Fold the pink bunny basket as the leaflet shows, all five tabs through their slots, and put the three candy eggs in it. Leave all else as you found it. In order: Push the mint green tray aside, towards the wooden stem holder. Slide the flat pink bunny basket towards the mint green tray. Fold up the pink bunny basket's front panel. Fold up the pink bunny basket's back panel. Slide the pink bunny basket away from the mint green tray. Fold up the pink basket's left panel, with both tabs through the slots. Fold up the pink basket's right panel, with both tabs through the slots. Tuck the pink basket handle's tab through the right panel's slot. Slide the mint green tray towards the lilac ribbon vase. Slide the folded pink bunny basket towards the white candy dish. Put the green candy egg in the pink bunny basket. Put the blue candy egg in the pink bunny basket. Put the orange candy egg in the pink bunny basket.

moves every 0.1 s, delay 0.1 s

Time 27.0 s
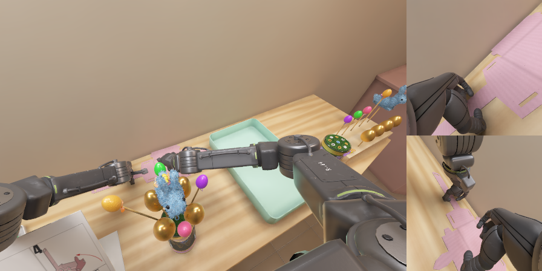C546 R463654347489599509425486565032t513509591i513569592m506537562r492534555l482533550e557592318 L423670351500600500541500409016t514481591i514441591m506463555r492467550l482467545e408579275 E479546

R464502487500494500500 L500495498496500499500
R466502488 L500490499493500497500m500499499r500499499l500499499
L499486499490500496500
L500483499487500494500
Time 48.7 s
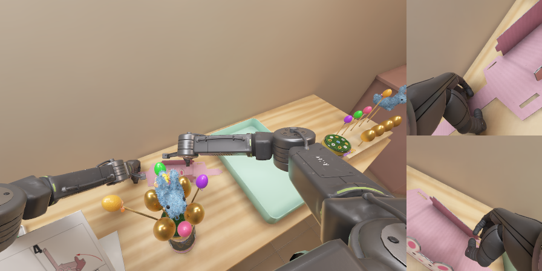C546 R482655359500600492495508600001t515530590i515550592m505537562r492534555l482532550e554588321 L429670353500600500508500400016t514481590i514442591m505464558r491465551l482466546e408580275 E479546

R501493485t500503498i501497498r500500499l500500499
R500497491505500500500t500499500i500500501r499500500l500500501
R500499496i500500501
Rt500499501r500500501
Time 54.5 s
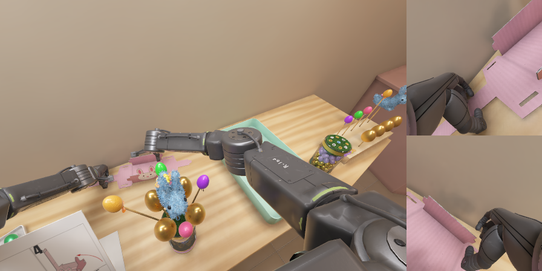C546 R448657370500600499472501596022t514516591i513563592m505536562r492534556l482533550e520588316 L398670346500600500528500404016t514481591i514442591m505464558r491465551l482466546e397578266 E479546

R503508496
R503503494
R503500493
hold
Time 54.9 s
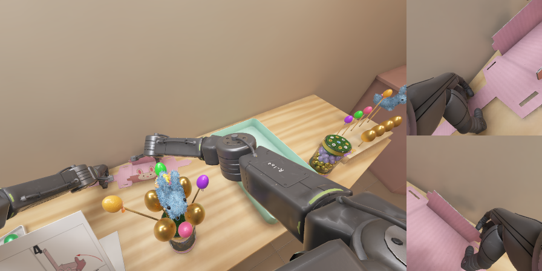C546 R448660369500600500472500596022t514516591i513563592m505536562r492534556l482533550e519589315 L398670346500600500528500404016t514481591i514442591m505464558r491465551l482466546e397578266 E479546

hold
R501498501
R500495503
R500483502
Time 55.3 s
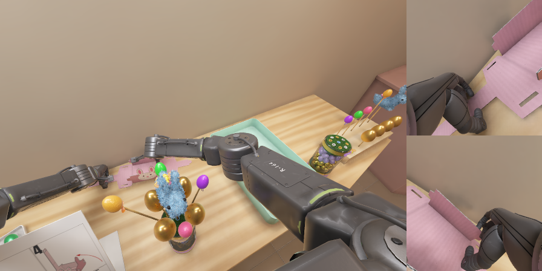C546 R449660368500600500472500596022t514516591i513563592m505536562r492534556l482533550e520589316 L398670346500600500528500404016t514481591i514442591m505464558r491465551l482466546e397578266 E479546

R504474500500500501500t500503500i500497500
R522477495499500506500t501508500i501491500e539490517
R542489491497500512500t500505500i500498499
R558504491495500517500t500504499i501496498m500500499r500500498l500500499
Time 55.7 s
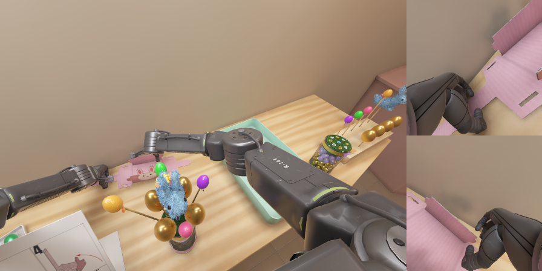C546 R450654368498600500472500596017t514519591i514560592m505536562r492534556l482533550e525586319 L398670346500600500528500404016t514481591i514442591m505464558r491465551l482466546e397578266 E479546

R563517494494500519500t500500499i501496500m500501500r500500499
R560530501493500520500t500501500i500496501
R551537506494500519500t500502501i500496501m500500501r500500501
R535530506496500513500t500503501i500498500 Lt499497498i501505498
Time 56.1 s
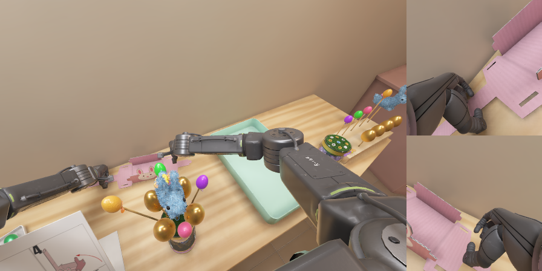C546 R469660367476597493472500596011t514522590i515555592m505537562r492534555l482533550e554591319 L398670346500600500528500404016t514481591i514442592m505464558r491465551l482466546e396578266 E479546

R519517503498500507500i500499500
Rt501503498i501496498m500500499r500500499
R502501499500500501500t500501500i500499500m499500500r499500500
Rt500501499i500498499m500500499r500500499e497497502
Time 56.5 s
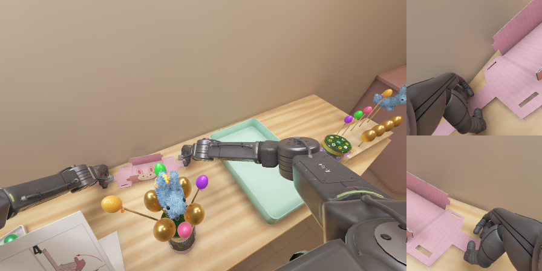C546 R476666368467594490472500596007t514525590i515553591m505537562r492534555l482533550e558593317 L398670346500600500528500404016t514481591i514441592m505464558r491465551l482466546e396578266 E479546

Rt500500501i500502501m500500501r500500501l501500501
hold
R500499499
hold
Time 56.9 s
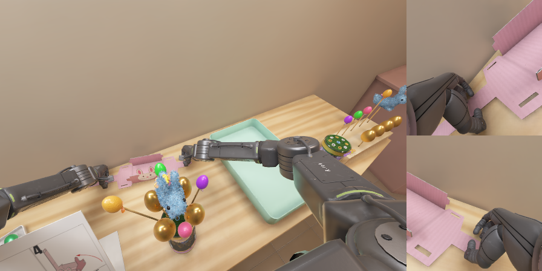C546 R476666368467594491472500596006t514526591i515553592m505536563r492534556l482533550e558593318 L398670346500600500528500404016t514481591i514441592m505464558r491465551l482466546e397578267 E479546

R493491496501500497500t500494500i499505500 L501501498
R482477491502501491500t499489501i498510500 L501503498
R468468490504501486500 L500504499
R458467493505501483500t499495500
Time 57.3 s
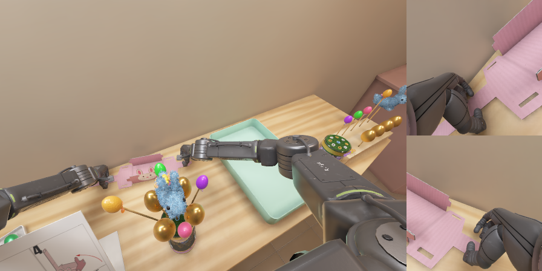C546 R473662367472596492473500596017t514518591i514560592m505537563r492534556l482533550e554591319 L398670346500600500528500404016t514481591i514441591m505464558r491465551l482466546e397578267 E479546

R450474499505501482500t500498499 L500503498
R445482505505501482500
R449492506504500484500e424490494
R458502506503500489500
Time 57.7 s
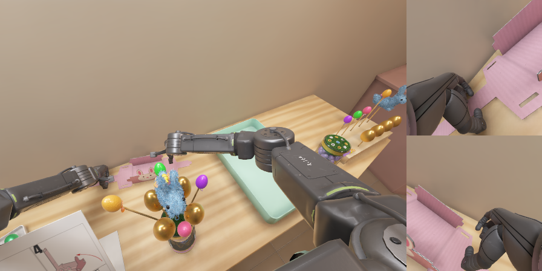C546 R459655367489599497474500597022t514515591i513563592m505537563r492534556l482533550e538588321 L398671347500600500528500404016t514481590i514441591m505464558r491465551l482466546e397579267 E479546

R473511504502500493500m500500499
R486518502
R496518498
R501512494
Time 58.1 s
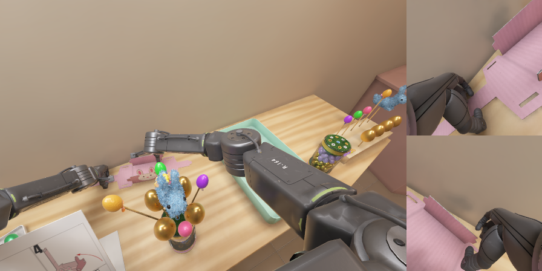C546 R449657369500600499474501597022t514515591i513563592m505537562r492534556l482533550e520587317 L398670347500600500528500404016t514481590i514441591m505464558r491465551l482466546e397578267 E479546

R503505493
hold
R501499499
R500498502
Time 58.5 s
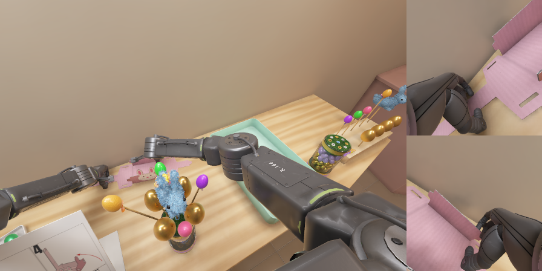C546 R449660367500600500474500597022t514515591i513563592m505537562r492534556l482533550e520589316 L398670347500600500528500404016t514481590i514441591m505464558r491465551l482466546e397578267 E479546

R499492502t500505500i501495500
R500481499
R505477488500496500500i501495500
R512482470500491500500t500503500e535492515
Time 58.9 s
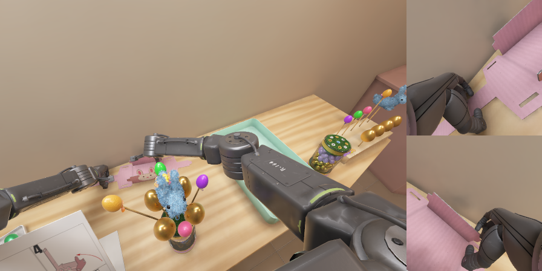C546 R449657368500600500474500596016t514519591i514559592m505537562r492534556l482533550e523587318 L398670347500600500528500404016t514481590i514441591m505464558r491465551l482466546e397578267 E479546

R517493457500487500500e542497512
R519504450500486500500e539502507
R516513458499489500500t500500499i500496499r500500499l500500499e528508501
R510520472i499500500e514510497
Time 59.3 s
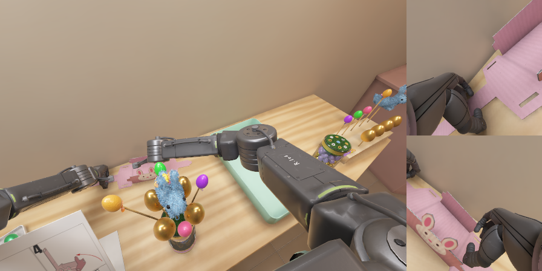C546 R453654357500600501463499593013t514521591i515557592m505537562r492534556l482533550e533587321 L398670347500600500528500404016t514481590i514441591m505464558r491465551l482466546e397578267 E479546

R505519485t500501499i500498499
R502513492t501501500i500501500
R502505493i500501500
R502502493t500500501l500500501
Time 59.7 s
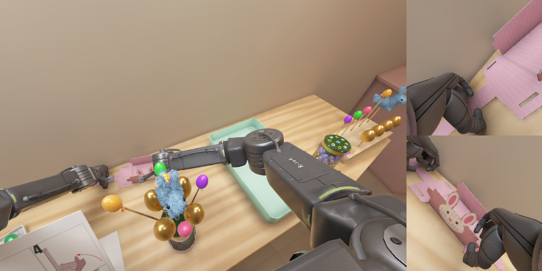C546 R455660350500600500458500591011t514522590i514555591m505536562r492534555l482533550e536590320 L398671347500600500528500404016t514481590i514441591m505464558r491465551l482466546e397579267 E479546

R502500494
hold
R500499500
R499498503
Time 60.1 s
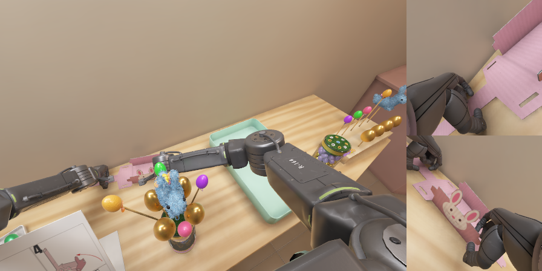C546 R456660348500600500458500591012t514522591i514557591m505537562r492534555l482533550e537590320 L398671347500600500528500404016t514481590i514441591m505464558r491465551l482466546e397579267 E479546

R500491506t500503500i500498500
R503479507500501501500t500503499i500497499l500500499
R511475516499504503500t500502500i500498500
R524482529497509508500t500501499e525489507
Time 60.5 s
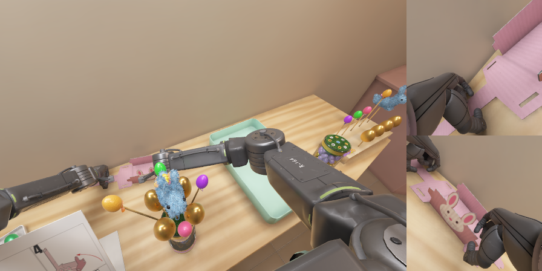C546 R456657350499600500458500591009t514525590i515555591m505536562r492534555l482533550e539588321 L398671347500600500528500404016t514481590i514441591m505464558r491465551l482466546e397579267 E479546

R534496539496512512500t501505498i501495498m500500498r500500499l501501499
R538508543494513516500t500499500i500499500m500500501r500500501l501500500
R540522537494510519500t500502499i500496499m500500499r500500499
R542536527494507520500t500499501i500501501m500500501r500500501l500500501
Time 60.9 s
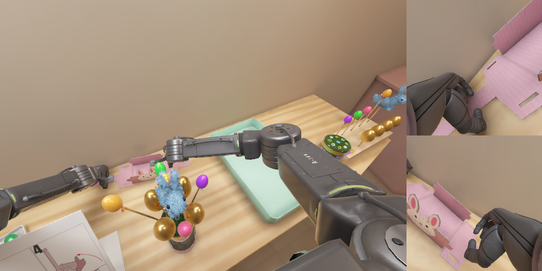C546 R464654360488599496468500595005t515527589i515552590m505536561r492534555l482533549e547587322 L398670347500600500528500404016t514481590i514441591m505464558r491465551l482466546e397578267 E479546

R537537516496503517500t500501500i500498500r500501500
R524525507498501511500t500499501i500501501r500500501
hold
R503503500
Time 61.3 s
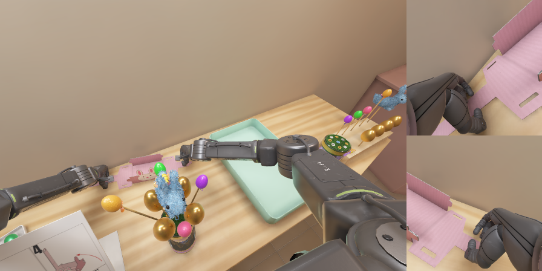C546 R475665367469595491474500596005t514527590i515552591m505536562r492534555l482533550e557593318 L398670347500600500528500404016t514481590i514441591m505464558r491465551l482466546e397578267 E479546

hold
hold
R500507499
R500514498
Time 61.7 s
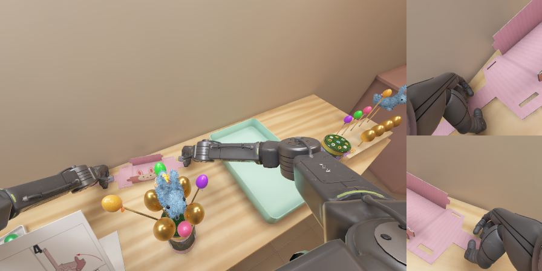C546 R476666368467594491474500596006t514526590i515552592m505536562r492534556l482533550e558593318 L398670347500600500528500404016t514481590i514441591m505464558r491465551l482466546e397578267 E479546

R499515498
R499512498
hold
hold
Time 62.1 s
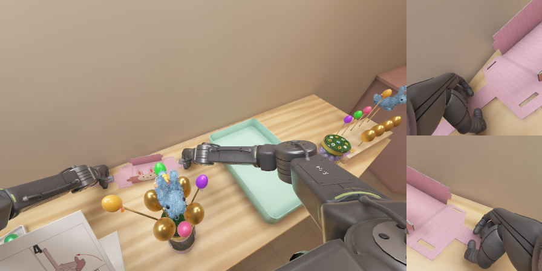C546 R476670367467594491474500596006t514526590i515552592m505536562r492534556l482533550e556595317 L398670347500600500528500404016t514481590i514441591m505464558r491465551l482466546e397578267 E479546

hold
R501504499
R501505499t500500501
Ri499501501
Rt500500502
hold
Rt499499502
hold
Rt499499502
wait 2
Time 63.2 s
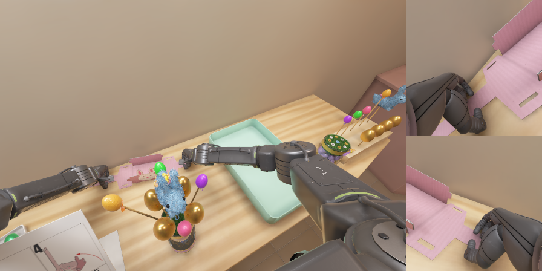C546 R476670368467594491474500596006t515526590i515552591m505536562r492534556l482533550e556596317 L398671347500600500528500404016t514481590i514441591m505464558r491465551l482466546e397579268 E479546

Rt499499503i499502502 L501498499499500503500
L502493499498500507500
L503487500496500512500
L504482501495500515500e502492505
Rt499498502 L505481501495500518500
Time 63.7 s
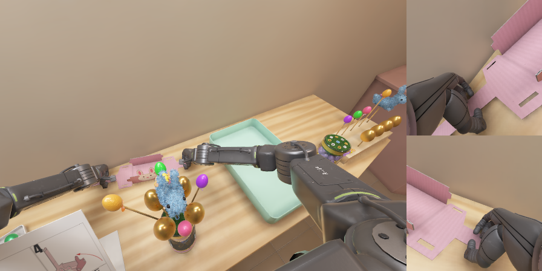C546 R476670368467594491474500596006t515527590i515552592m505536562r492534556l482533550e556596317 L398669347493600498528500404016t514481591i514441591m505464558r491465551l482466546e397577268 E479546

L507481501494501519500
L508481502494501520500
Rt498498503 L509481502494500521500
L511482503494500522500
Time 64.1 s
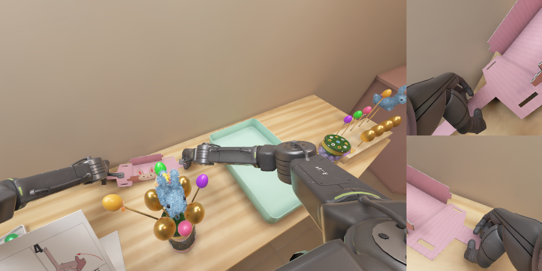C546 R476670368467594491474500596006t515526590i515552592m505536562r492534556l482533550e556596317 L399662347472596492527500404016t513481591i514441591m505464558r491465551l482466546e399574271 E479546

L512482503494500522500e520500515
Ri499503502 L512483503493500521500
Ri499503501 L512485503494500520500
L509490502495500515500
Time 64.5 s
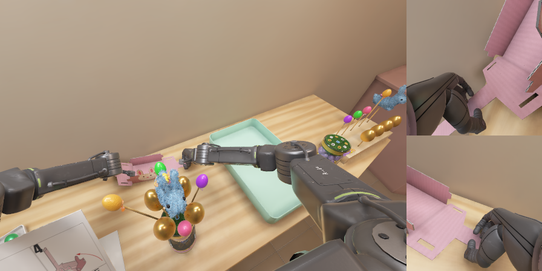C546 R476670368467594491474500596005t515527590i515552592m505536562r492534556l482533550e556596317 L401656348450585486527501404016t513481591i514441591m505464558r491465551l482466546e405573276 E479546

Rt498497502 L506494501
hold
L501500500
Rt498497503
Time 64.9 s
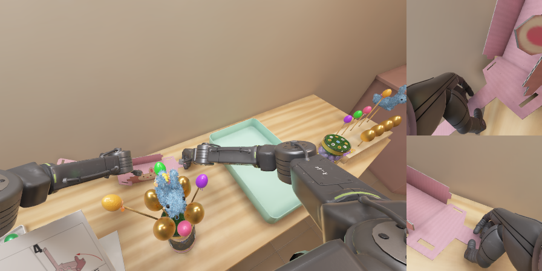C546 R476670368467594491474500596006t515526590i515553591m505536562r492534556l482533550e556596317 L403653348439578483527500404016t513481591i514441591m505464558r491465551l482466546e409573279 E479546

hold
Rt498496503 Lt499498500i501504501
Ri499502502 Lt500502506i499497508r500500501l500500501
Lt500512512i498484514m500500502
Lt499522512i498474511m500500504r500501503l500500501
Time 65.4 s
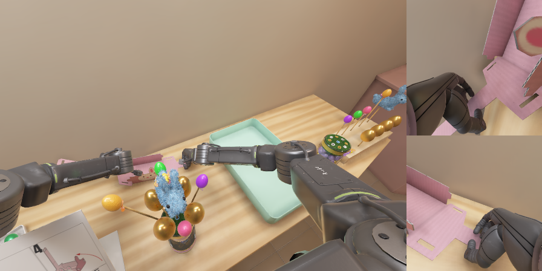C546 R476670368467594491474500596006t515526590i515553591m505536562r492534556l482533550e556596317 L403653348439578483527500404016t513481593i514442594m505464558r491465551l482466546e409573279 E479546

Lt501523507i500478504l500500501
Lt500517501r500501503l500500501
Li501494499m500500501r500500502l500500501
Lt499505499l500500501
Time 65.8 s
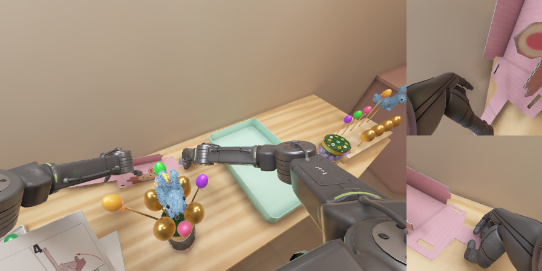C546 R476670368467594491474500596006t515526590i515553592m505536562r492534556l482533550e556596317 L403653348439578483527500404054t514506605i513415605m505464562r492466554l482466548e409573279 E479546

Ll500500501
hold
L498502499501500496500t500493501i500505501l501501502
L495507498503500490500t500488501i500510501
L492511496504501484500t500485501i500511501
Rt498496502 L490513496505501481500t500488500i500513500
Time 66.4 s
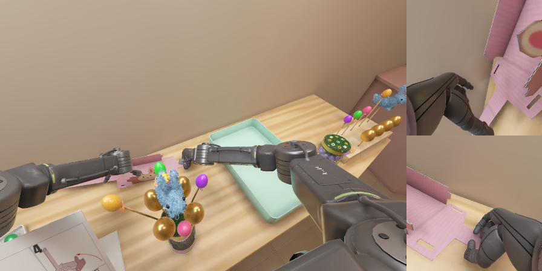C546 R476670368467594491474500596006t515526590i515553592m505536562r492534556l482533550e556596317 L403654348442580483527500404051t513504604i513417605m505464562r492466555l482467550e408573277 E479546

Ri499503501 L490514496506501480500t500488500i499513500
L490514496506501480500t500496500i500504500
Rt498497502i499503502 L491514496506501480500t500489499i500509499m500500499r500500498l500500498
Rt498498501i499502501 L493513497506500479500t500497500i500503500m500499500r501500500l500500499e485505485
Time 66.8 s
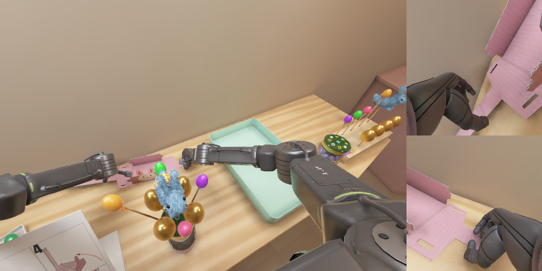C546 R476670368467594491474500596006t515526590i515553591m505536562r492534556l482533550e556596317 L400660347464593490526500403030t513490605i513431605m505464562r492466555l482467550e399575270 E479546

Rt500501500i500498500r500500499 L494512498506500479500t500495500i500507500r500500499
Rt500504499i501495498m500500498r500500498l500500498 L495512498506500479500t500502500i500499500m500500501r500500501l500500501
Rt500507498i501493497m500500497r500500497 L496510498505500483500
Rt500506498l501500498
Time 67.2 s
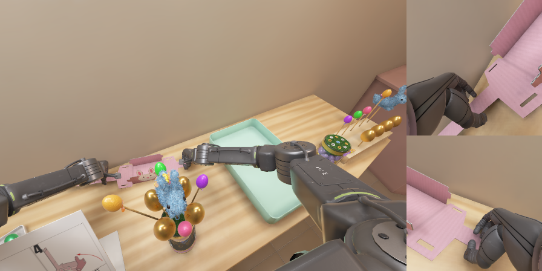C546 R476670368467594491474500596005t515526589i515551591m505536561r492534555l482533550e556596317 L399664346484599495526500403023t513485604i513437605m505463562r492466555l482467549e395577266 E479546

Rt500503500i500498500m500500497r500500498l501500498
Ri499502502r500500498
Rt499498502i499503502m500500497r500500498l500500498
Ri499504502r500500498
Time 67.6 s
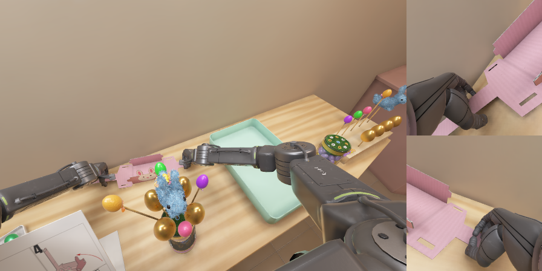C546 R476671367467594491474500596000t516531587i516546589m505536558r492534552l483533547e556596316 L399666346493600498526500403026t512487604i513434605m505463563r492466556l482467550e394578264 E479546

Rt499497502i499505502m500501499r500501499l500501499
Rm500500501
Rt499496503m500500502r500501501l500500501
Rm500500503r500500502
Rl500499502
Ri499503502m500500502r500500502
Rm500500502
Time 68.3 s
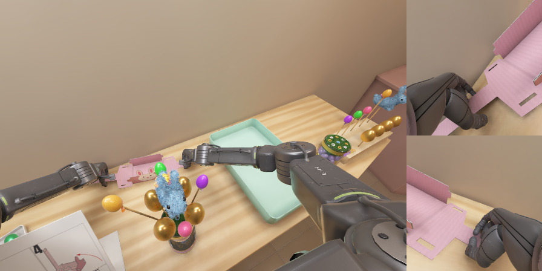C546 R476671368467594491474500596000t516531588i516549589m505537559r492534553l482533548e556596316 L399666346493600498526500403026t512487604i513434605m505463563r492466556l482467550e394578264 E479546

Rl500500501 L501500500
hold
Rr500500501
Rt499496502 L500499500
Rm500500501
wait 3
Ri499503502 Lt500497500i500502500
Lt500495500i500505500
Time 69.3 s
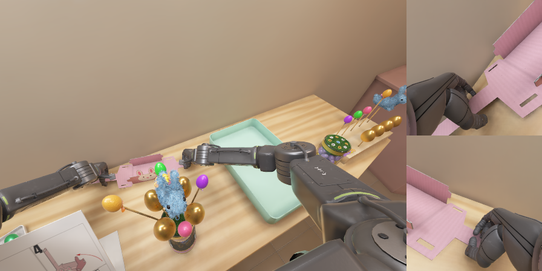C546 R476671368467594492474499596000t515530588i516549589m506536561r492534554l482533548e556596316 L399666347493600498526500403026t512487604i513434605m505463563r492466556l482467550e394578265 E479546

hold
Lt500496500i500504500
Lt500496500i500504500
Li500504500
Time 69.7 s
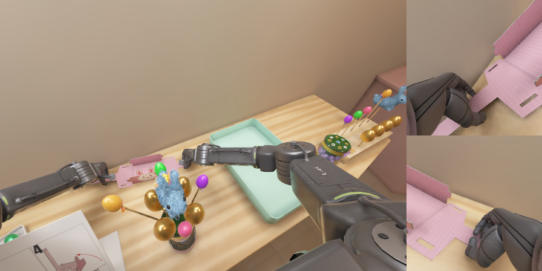C546 R476671368467594492474499596000t515530588i516549589m506536561r492534554l482533548e556596316 L399666347493600498526500403018t513482604i513439605m505464563r492466556l482467550e394578265 E479546

Lt500497500i500504500
Lt500496500i500504500
Li500499500
Lt500499500i500501500
Lt501496499i501506499m500500498r500500499l500500499
